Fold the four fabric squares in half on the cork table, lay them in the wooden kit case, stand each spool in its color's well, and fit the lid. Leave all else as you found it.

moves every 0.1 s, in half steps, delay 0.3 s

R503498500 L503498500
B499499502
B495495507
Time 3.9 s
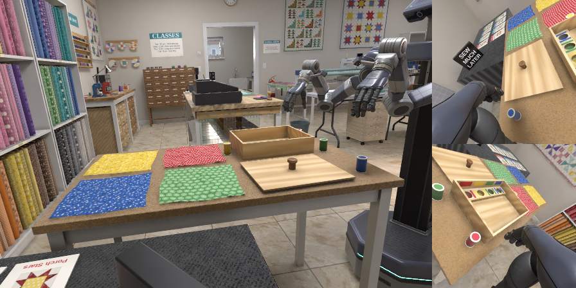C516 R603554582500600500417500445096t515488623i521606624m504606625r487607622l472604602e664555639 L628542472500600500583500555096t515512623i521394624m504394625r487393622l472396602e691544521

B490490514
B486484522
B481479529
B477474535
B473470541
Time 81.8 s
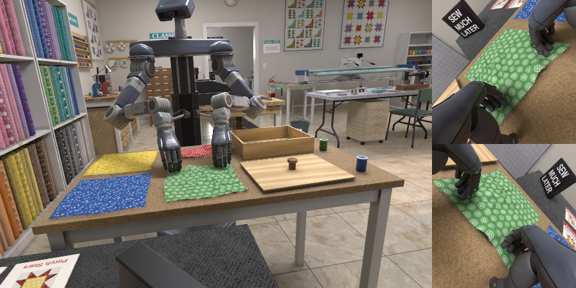C516 R455586479496599509541510409055t515512624i521582625m504581625r487583622l473584609e383548542 L497586485501599510510490599054t515488624i521421625m504417625r487418622l472416609e545548569

R500482497 L500482497
R502486493 L502486493
R504492483496500498500 L504492483497500500500
R507496468495500497500 L505496469494500502500
R510498450495500497500 L508498451493500501500
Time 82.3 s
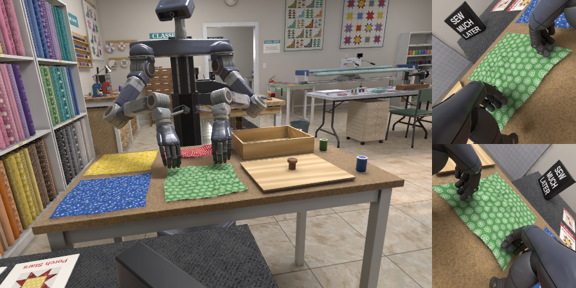C516 R455581478496599509541510409055t515512624i521582625m504582625r487583622l473584609e383546541 L497581484501599510510490599055t515488624i521419626m504418626r487418622l472416609e545547567

R513498434493500498500e521474469 L513500434493500501500
R516500426492500496500e526470465 L513500426493500501500
R516498426492500496500 L513498426493500501500
R512498437492500496500 L511496438490500501500
R510498450492500496500 L508498451490500501500e489478475
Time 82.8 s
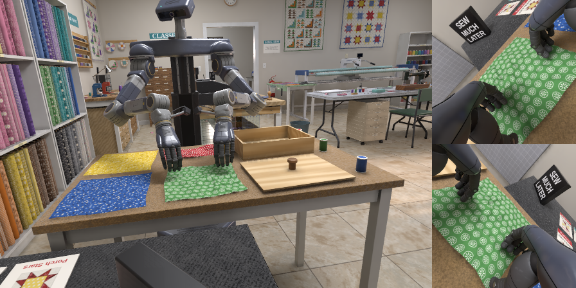C516 R457581467498600505541506409055t515512624i521582625m504582625r487583622l473584609e386542536 L499581473501600506510494599055t515488624i521419626m504419626r487418622l472416609e544543562

R507502465 L507502465
R505506478 L505502478
R503508485 L503508485
R501510489 L501510489
R500510494 L500512494
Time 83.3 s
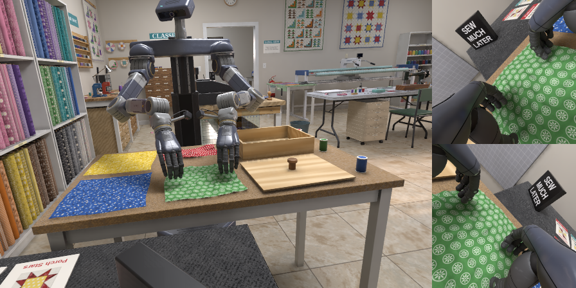C516 R461581450500600500541500409055t515512624i521582625m504582625r487583622l473584609e393537529 L502581456500600500510500599055t515488624i521419626m504419626r487418622l472416609e540536553

R500510497 L502510499
hold
L500500500
hold
hold
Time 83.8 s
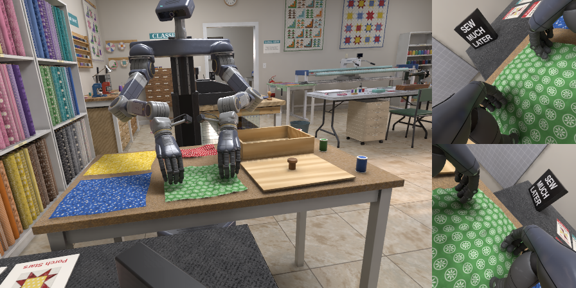C516 R461584447500600500541499409055t515512624i521582625m504582625r487583622l473584609e396536528 L503584454500600500510500599055t515488624i521419626m504419626r487418622l472416609e538536552

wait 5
L498500504
R500500503 L498502504
R500504503 L500506503
R498508501 L500508503
R498510501 L500510503
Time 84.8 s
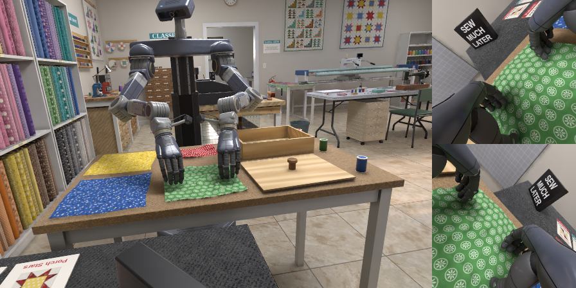C516 R461584447500600499541499409055t515512624i521582625m504582625r487583622l473584609e396536528 L502585454500600500510500599055t515488624i521419626m504419626r487418622l472416609e538536552

R500510503 L500510503
R500506503 L500506503
R500502503
hold
hold
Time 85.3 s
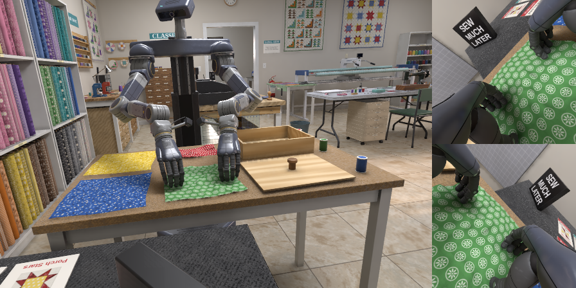C516 R461587447500600499541499409055t515512624i521582625m504582625r487583622l473584609e396537529 L502587454500600500510500599054t515488624i521419626m504419626r487418622l472416609e537537552

Rt500503500i500498500r500494500l500494500 Lt500496500i500502499m500501499r500506500l500507500
Rt500508500i500496500m500498500 Lt500492500i500504500m500502500
Rt500502500i500499500m500499500r500495500 Lt500492500i500504500m500503500r500505499
Rt501506500i500498500m500498500r500497500l500498500 Lr500503499
Rt500502500m500499500l500498500 Lt501494499i500504499m500504499r500503500l500502500
Rt501507499i500496500m500499500r500498500l500498500 Lt500497500m500504500r500503500l500503500
Rt500502500i500499500 Lt500497500m500504500r500503500l500503500
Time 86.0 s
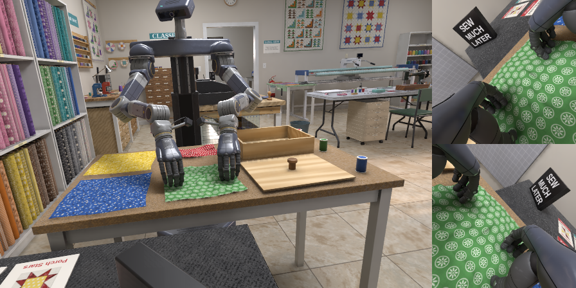C516 R461587447500600500541500409050t515514625i521579625m504581625r488577622l473579609e396537529 L502587454500600500510500599048t515483624i521421626m504419625r487423622l472422609e537537552

Rt500506499i500497500m500498500r500498500l500498500 Lt500499500r500503500l500503500
Rt500507500i500496500m500497500r500498500l500498500 Lr500503500
Rr500498500l500498500 Lm500502500l501502500
Rt501507499i500497499m500497500r500497500l500498500 Li500501501
Rt501507499i500497500m500497500r500497500l500497500 Lt500501500i500500501r500498500l500498500
Rt500499500i500501500r500502500l500502500 Lt500499500m500501500r500499500l500499500
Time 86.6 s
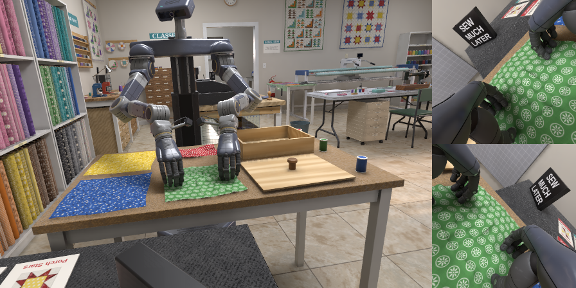C516 R461587447500600500541500409044t515517624i521575625m504578625r488574622l472575609e396537529 L502587454500600500510500599040t515480624i521425625m504423625r487429621l472427609e537537552

Lt500493500i500502500m500502500l500501500
Rt499500500i500499500r500498500l500497500 Lt500492499i500503499r500501500
Rt500505500i500496500r500495500 Lm500502499r500502500
Rt500506500m500499500 Lt500495499i500504499m500503499r500503500l500502500
Rt500506499i500497500l500498500 Lt500499500i500502500m500502500
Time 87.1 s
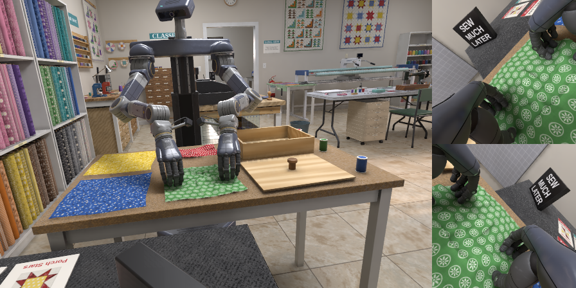C516 R461587447500600499541499409036t515522624i521572625m504575625r488572622l472574609e396537529 L502587454500600499510501599039t515479624i521426625m504424625r487429621l472426609e537537552

Rt500498500i500503500m500499500r500504500l500504500
Rt500496500 Lt500502501
Rt500495500 Li500501500r500501500l500501500
Rt500495501
Rt500495501 Lt500502500m500501500r500501500l500501500
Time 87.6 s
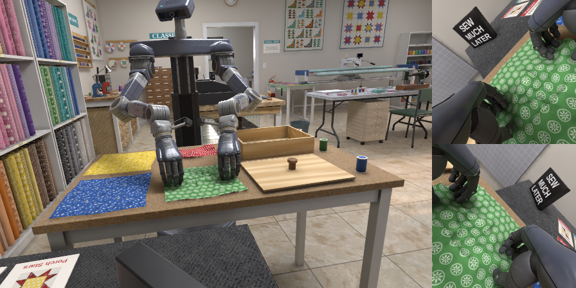C516 R461587447500600500541499409031t515525624i521569625m504573625r488569622l472571609e396537529 L502587454500600500510500599029t515472623i521428625m504427625r487432621l472429609e537537552

Ll500501500
Rt500497500r500499500l500499500
Rt500501500i500499500r500495500l500495500
Rt500506499i500497500m500499500 Lt500502501r500498500l500498500
Rt500501500i500499500m500500501 Lt500503501r500496500l500496500
Rt500505500i500498500m500498500 Lm500501501
Rt500506499i500497499r500499500l500499500 Lt500504501
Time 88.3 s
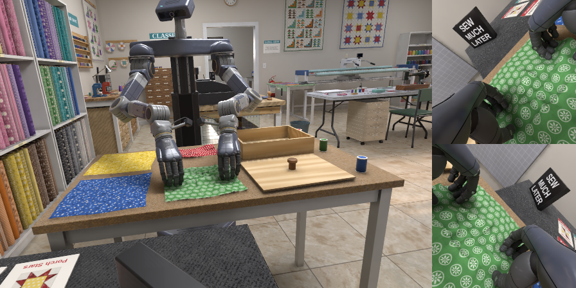C516 R461587447500600499541499409035t515522624i521572625m504573625r488571622l472573609e396537529 L502587454500600500510500599030t515474624i521429625m504428625r487433621l472431610e537537552

Rm500497499r500498500l500498500 Lt500503500i500499500r500501500l500501500
Rt500506499i500497500r500498500 Lt500498500m500501500r500504500l500504500
Rm500498500 Lt500493499i500502500m500502499
Rr500499500l500499500 Lt501492499
Rt500502500i500498500m500498500r500498500l500498500 Li500503500r500501500
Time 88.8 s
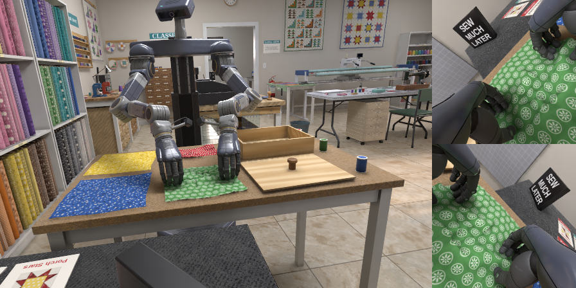C516 R461587447500600499541499409026t515529623i521568624m504571625r488567622l472569609e396537529 L502587454500600500510500599032t515476624i521429625m504429625r487430621l472428610e537537552

Rt500502500i500498500m500498500 Lt500495499m500502500r500501500l500501500
Rt500502500i500497500m500498500r500498500l501498500 Lt500496499i500502500r500502500l500502500
Rt500502500m500498500r500498500l501498500 Li500502500m500502500
Rt500502500i500497499m500498500r500498500l500498500 Li500502500
Rt500502500i500497499m500498500r500498500l500498500 Lt500499500i500503500r500501500l500501500
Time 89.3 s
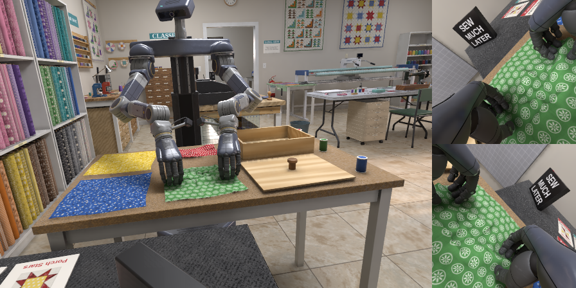C516 R461587447500600499541499409021t515531623i521567625m504568625r488564622l472567609e396537529 L503587454500600500510500599023t516468623i521431625m504431625r487433621l472431610e537537552

Rt500502500i500497500m500498500r500498500l500498500 Lm500501500
Lt500499500r500501500l500501500
Rt500502500i500498500m500498500r500498500l500498500 Lt500499500i500503499m500501500r500501500l500502500
Rt500502499i500497499m500498500l500498500 Lt500498500m500501500r500501500
Rt500502499i500497499r500498500l500498500 Lr500501500
Rt500502500 Lm500502500
Rt500501500m500499500 Li500501500r500501500
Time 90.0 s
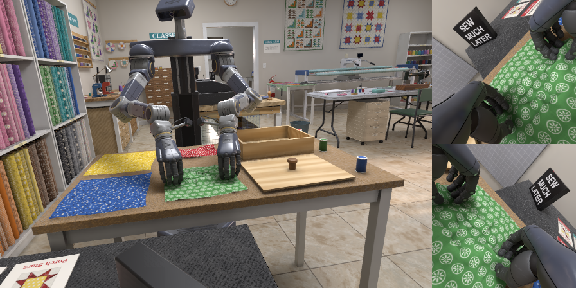C516 R461587447500600499541499409013t516535623i521563625m504564625r488560622l472562609e396537529 L502587454500600500510500599017t516465623i521433625m504433625r487436621l472435610e537537552

Ri500499500
Rt500501500m500498500r500499500l500499500 Li500501500l501501500
Ri500499500 Lt500499500r500501500
Rt500501500i500499500 Li500501500
Rt500501500i500498500r500499500l500499500 Lm500503500
Rm500498500
Rt500502500r500499500l500499500 Li500501500r500501500l500501500
Rr500499500l500499500 Lt500499499
Rt499500500r500499500l500499500
Rt499498500r500499500l500499500
Rr500499500
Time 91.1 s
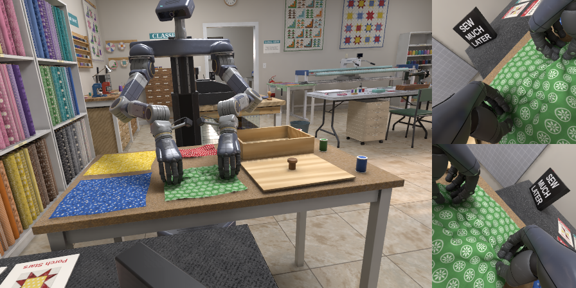C516 R461587447500600499541499409006t516539623i521558625m504561625r488557622l472559609e396537529 L502587454500600499510501599013t516463623i521436624m504434625r487438621l473436610e537537552

Rt500498501i500500501
Rt500495501i500503501m499500500r500506500l500506500
Rm499500500
Rm500500501
Rt500498501
Rt500503501i501497500m501496500r500495500l500495500
Rm500494500
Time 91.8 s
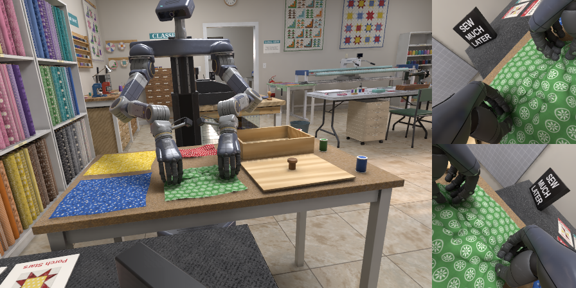C516 R461587447500600499541499409010t515535624i521559625m503561625r488560622l472562609e396537529 L502587454500600499510501599012t516462622i521437624m504434625r487439621l473437610e537537552

Rt500505500i500495500r500494500l500495500
Rt500507499i500495500m500494499r500494500l501494500
Rt500507499i500495500m500494499r500495500
Rt500508499i500495500m500495500r500494500l500494500
Ri500495499m500495500r500494500l500495500
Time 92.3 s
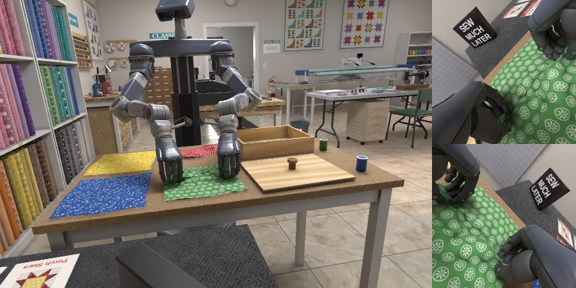C516 R461587447500600499541499409006t515535625i521556625m504555626r488555622l472558609e396537529 L502587454500600499510501599012t516462622i521437624m504434625r487439621l473437610e537537552

Rt500503499i500494499m500495500l500496500
Rt500508498i499497499m500498499
Rt501513496i499495498m501497498
Rt501517495i499494498m501497498
hold
